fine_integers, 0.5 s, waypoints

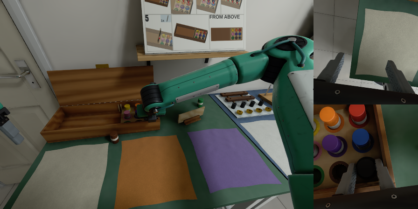R 586 -80 55, 51 -3 -86, -5 -100 0, 35. L 441 354 179, 0 -1 -100, -6 -100 1, 76. Base. Head -12 36. Camera 140 -17 461, 79 -17 -59, -21 -98 0
58625,-8003,5487,30154,-713,8235,3464,44065,35362,17900,31346,-894,-11,7590,0,0,0,-2080,6274

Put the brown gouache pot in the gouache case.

55178,-3824,11343,30150,-716,8234,4564,44032,35371,17912,31350,-894,-6,7590,-5,-1,-1,-2057,6275
